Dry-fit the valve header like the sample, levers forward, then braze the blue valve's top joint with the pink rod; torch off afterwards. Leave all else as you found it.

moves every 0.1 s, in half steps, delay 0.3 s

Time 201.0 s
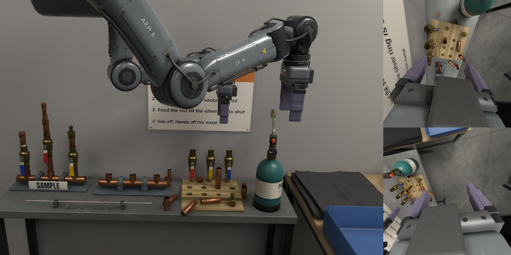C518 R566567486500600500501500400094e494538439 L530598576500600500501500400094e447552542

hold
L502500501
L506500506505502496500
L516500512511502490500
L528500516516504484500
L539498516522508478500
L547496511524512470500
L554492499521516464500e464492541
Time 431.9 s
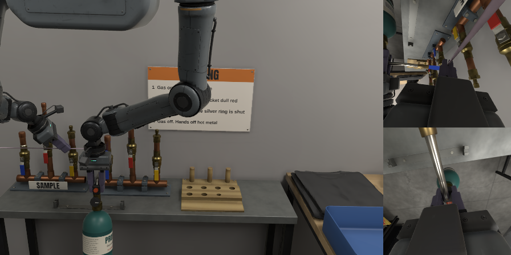C518 R424649527500600498600500505024e500559498 L389628565547577542463474589002e373553466

hold
hold
hold
hold
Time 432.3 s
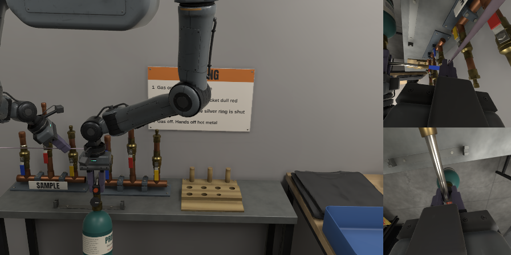C518 R424649527500600498600500505024e500559498 L389628565547577542463474589002e373553466

hold
hold
hold
hold
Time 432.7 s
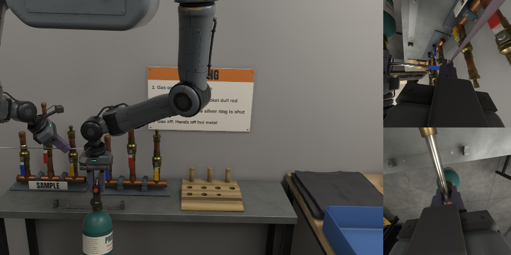C518 R424649527500600498600500505024e500559498 L389628565547577542463474589002e373553466

hold
hold
hold
hold
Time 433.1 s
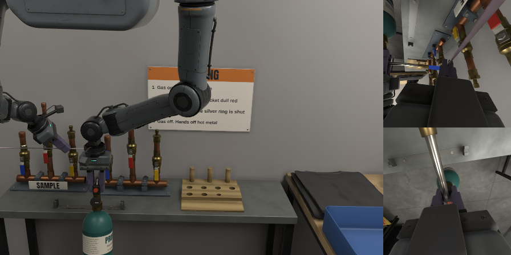C518 R424649527500600498600500505024e500559498 L389628565547577542463474589002e373553466

hold
hold
hold
hold
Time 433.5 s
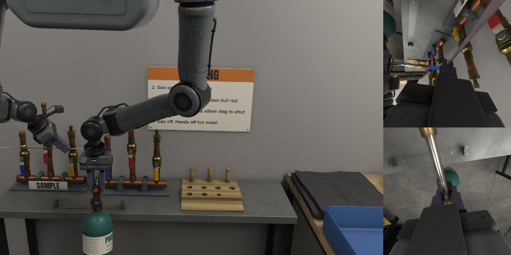C518 R424649527500600498600500505024e500559498 L389628565547577542463474589002e373553466

hold
hold
hold
hold
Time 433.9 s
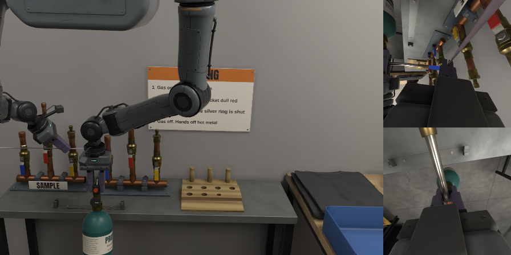C518 R424649527500600498600500505024e500559498 L389628565547577542463474589002e373553466

hold
hold
hold
hold
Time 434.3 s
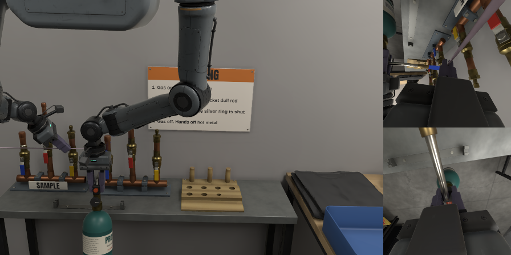C518 R424649527500600498600500505024e500559498 L389628565547577542463474589002e373553466

hold
hold
hold
hold
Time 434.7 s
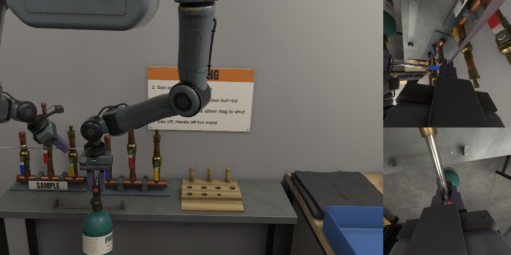C518 R424649527500600498600500505024e500559498 L389628565547577542463474589002e373553466

hold
hold
hold
hold
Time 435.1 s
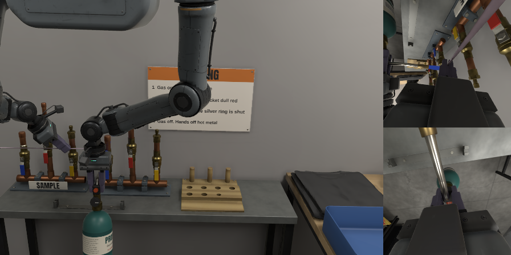C518 R424649527500600498600500505024e500559498 L389628565547577542463474589002e373553466

hold
hold
hold
hold
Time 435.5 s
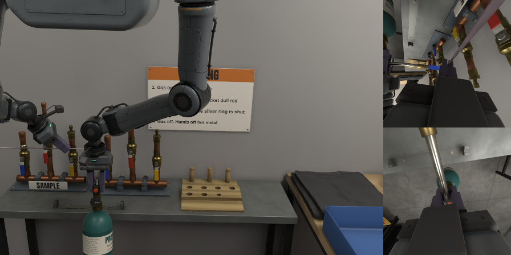C518 R424649527500600498600500505024e500559498 L389628565547577542463474589002e373553466

hold
hold
hold
hold
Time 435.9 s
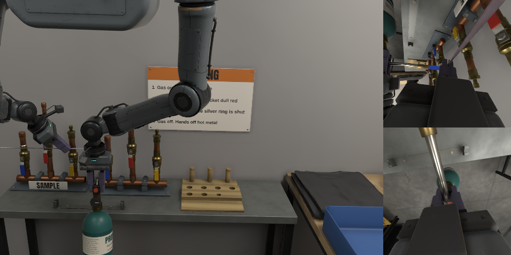C518 R424649527500600498600500505024e500559498 L389628565547577542463474589002e373553466

hold
hold
hold
hold
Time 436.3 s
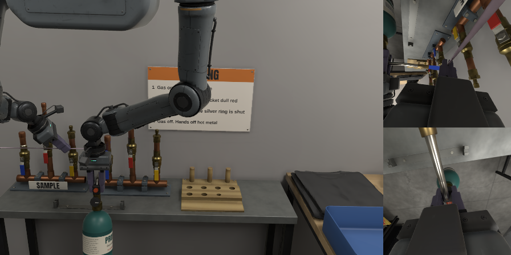C518 R424649527500600498600500505024e500559498 L389628565547577542463474589002e373553466

hold
hold
hold
hold
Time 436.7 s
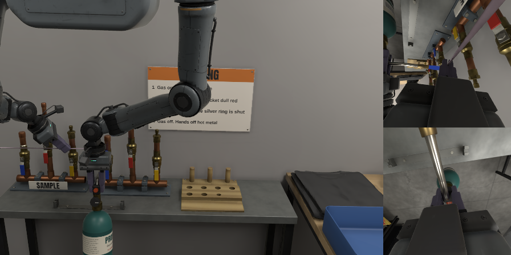C518 R424649527500600498600500505024e500559498 L389628565547577542463474589002e373553466

hold
hold
hold
hold
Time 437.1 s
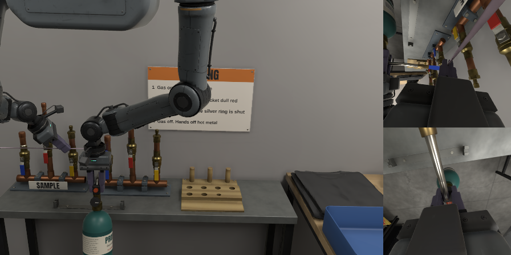C518 R424649527500600498600500505024e500559498 L389628565547577542463474589002e373553466

hold
hold
hold
hold
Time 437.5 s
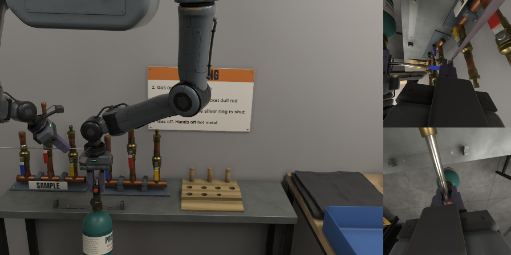C518 R424649527500600498600500505024e500559498 L389628565547577542463474589002e373553466

hold
hold
hold
hold
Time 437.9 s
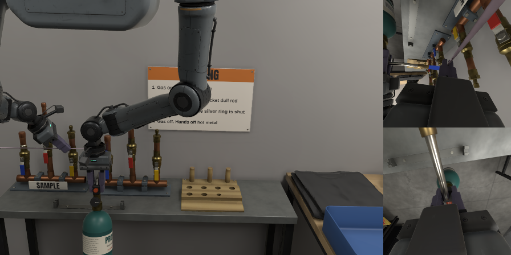C518 R424649527500600498600500505024e500559498 L389628565547577542463474589002e373553466

hold
hold
hold
hold
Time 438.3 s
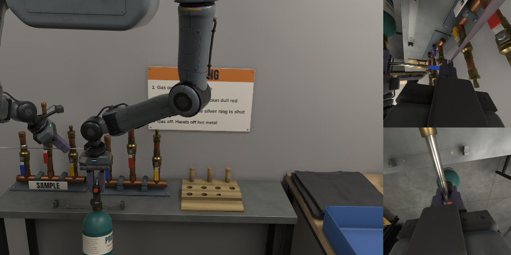C518 R424649527500600498600500505024e500559498 L389628565547577542463474589002e373553466

hold
hold
hold
hold
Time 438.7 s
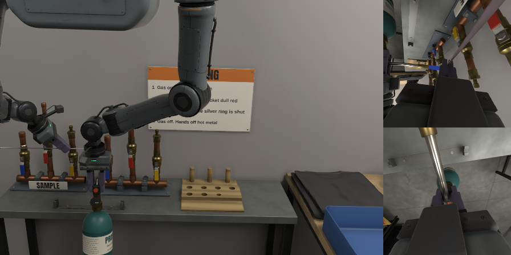C518 R424649527500600498600500505024e500559498 L389628565547577542463474589002e373553466

hold
hold
hold
hold
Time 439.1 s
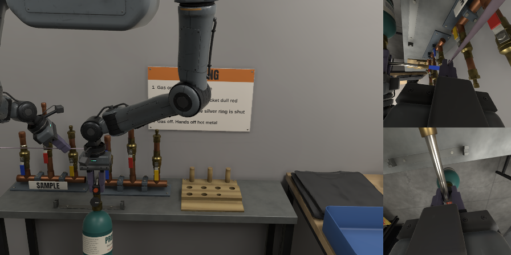C518 R424649527500600498600500505024e500559498 L389628565547577542463474589002e373553466

hold
hold
hold
hold
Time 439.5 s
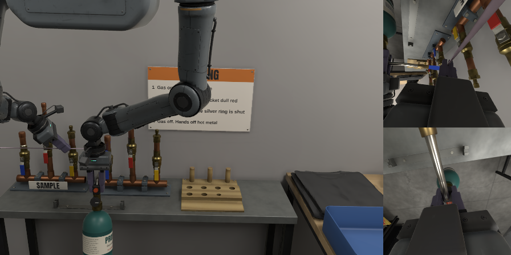C518 R424649527500600498600500505024e500559498 L389628565547577542463474589002e373553466

hold
hold
hold
hold
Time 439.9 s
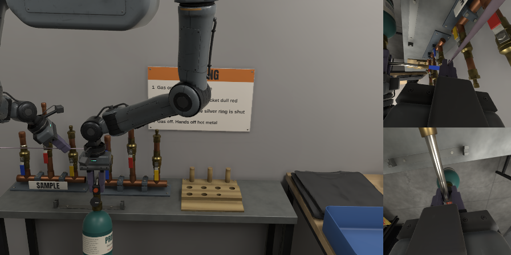C518 R424649527500600498600500505024e500559498 L389628565547577542463474589002e373553466

hold
hold
hold
hold
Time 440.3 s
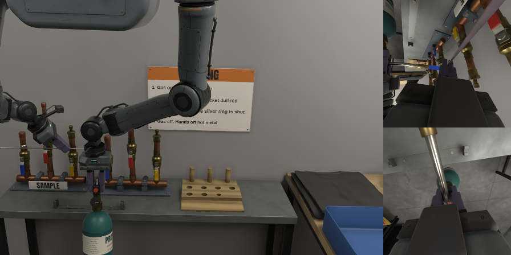C518 R424649527500600498600500505024e500559498 L389628565547577542463474589002e373553466

hold
hold
hold
hold
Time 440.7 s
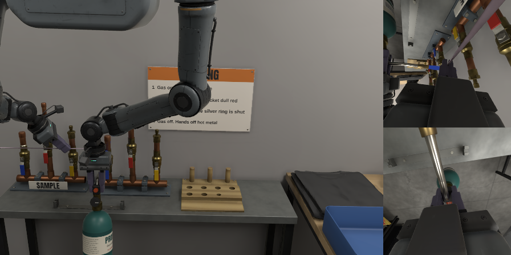C518 R424649527500600498600500505024e500559498 L389628565547577542463474589002e373553466

hold
hold
hold
hold
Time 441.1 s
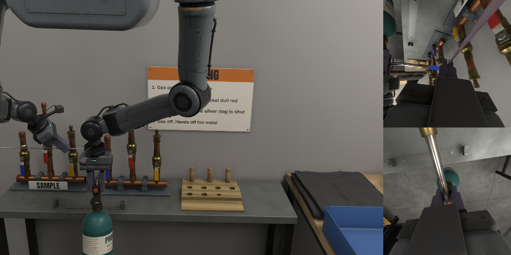C518 R424649527500600498600500505024e500559498 L389628565547577542463474589002e373553466

hold
hold
hold
hold
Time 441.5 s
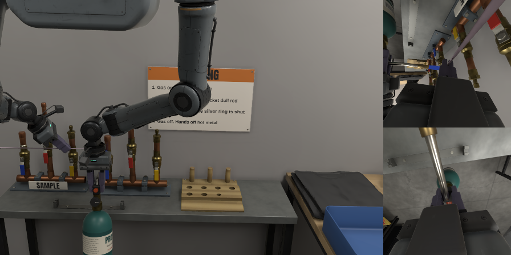C518 R424649527500600498600500505024e500559498 L389628565547577542463474589002e373553466

hold
hold
hold
hold
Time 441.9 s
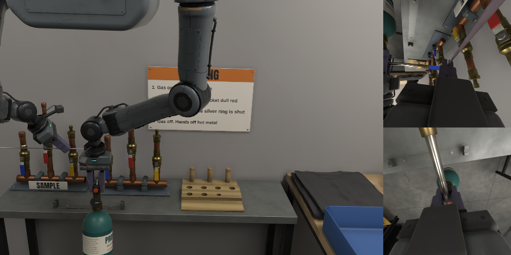C518 R424649527500600498600500505024e500559498 L389628565547577542463474589002e373553466

hold
hold
hold
hold
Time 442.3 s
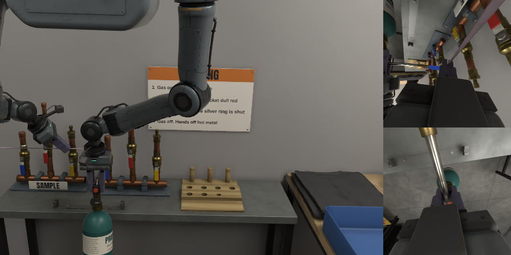C518 R424649527500600498600500505024e500559498 L389628565547577542463474589002e373553466

hold
hold
hold
hold
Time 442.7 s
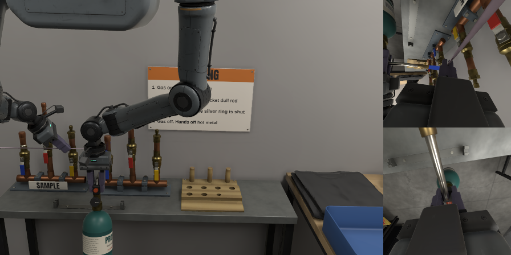C518 R424649527500600498600500505024e500559498 L389628565547577542463474589002e373553466

hold
hold
hold
hold
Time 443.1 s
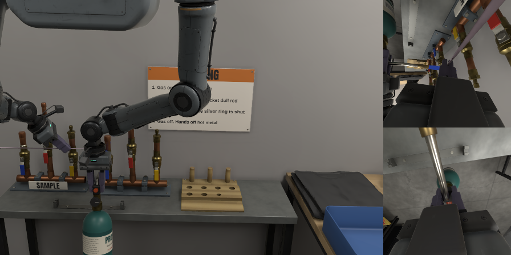C518 R424649527500600498600500505024e500559498 L389628565547577542463474589002e373553466

hold
hold
hold
hold
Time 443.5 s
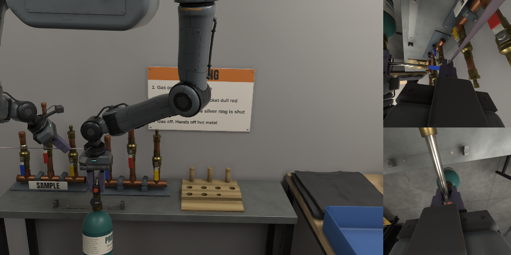C518 R424649527500600498600500505024e500559498 L389628565547577542463474589002e373553466

hold
hold
hold
hold
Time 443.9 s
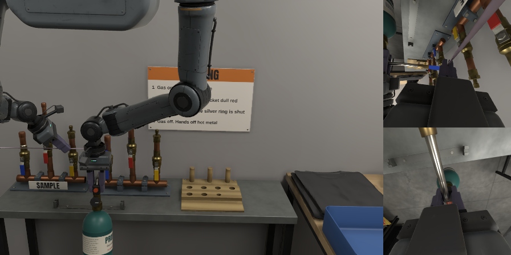C518 R424649527500600498600500505024e500559498 L389628565547578542463474589002e373553466

hold
hold
hold
hold
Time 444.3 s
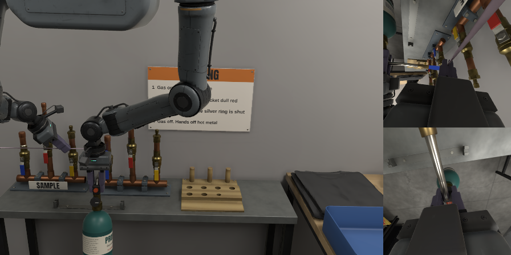C518 R424649527500600498600500505024e500559498 L389628565547578542463474589002e373553466

hold
hold
hold
hold
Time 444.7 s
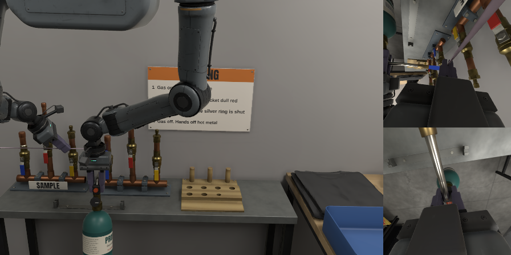C518 R424649527500600498600500505024e500559498 L389628565547578542463474589002e373553466

hold
hold
hold
hold
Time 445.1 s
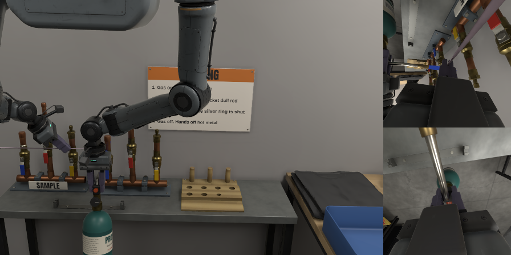C518 R424649527500600498600500505024e500559498 L389628565547578542463474589002e373553466

hold
hold
hold
hold
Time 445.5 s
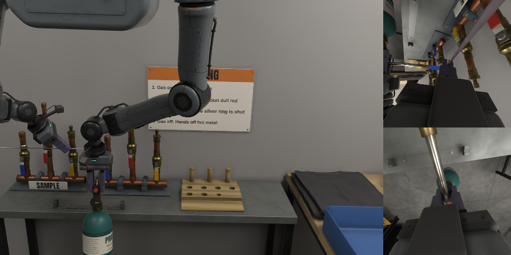C518 R424649527500600498600500505024e500559498 L389628565547578542463474589002e373553466

hold
hold
hold
hold
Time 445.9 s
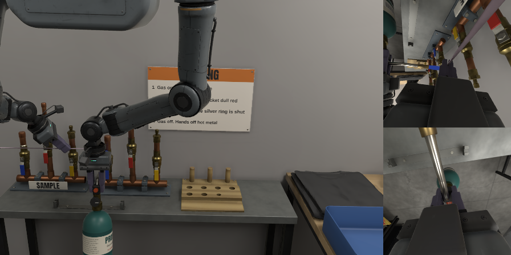C518 R424649527500600498600500505024e500559498 L389628565547578542463474589002e373553466

hold
hold
hold
hold
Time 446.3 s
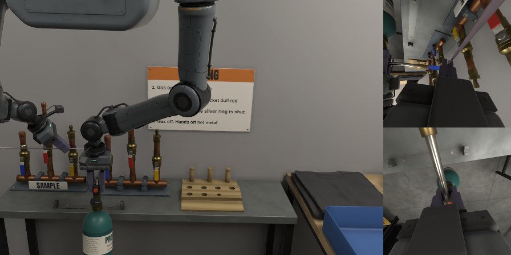C518 R424649527500600498600500505024e500559498 L389628565547578542463474589002e373553466

hold
hold
hold
hold
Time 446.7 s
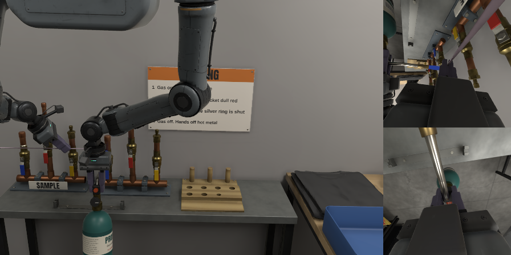C518 R424649527500600498600500505024e500559498 L389628565547578542463474589002e373553466

hold
hold
hold
hold
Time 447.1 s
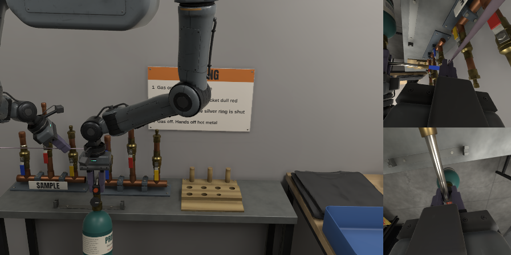C518 R424649527500600498600500505024e500559498 L389628565547578542463474589002e373553466

hold
hold
hold
hold
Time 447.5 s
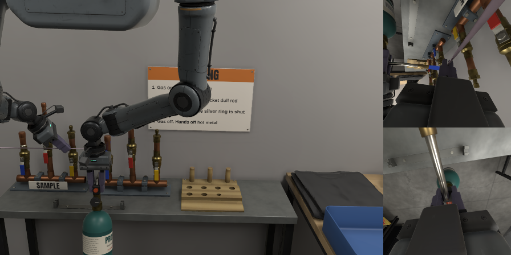C518 R424649527500600498600500505024e500559498 L389628565547578542463474589002e373553466

hold
hold
hold
hold
